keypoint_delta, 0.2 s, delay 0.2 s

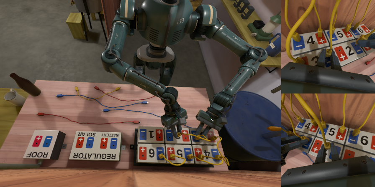R 212 611 132, 31 76 -57, -87 0 -49, 17. L 330 641 130, -38 65 -65, -86 1 51, 17. Base. Camera 836, 5 87 49, 100 -6 0

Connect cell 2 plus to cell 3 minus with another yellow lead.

R500501498486501493514501509 L497521494520513501492513519 B500500500
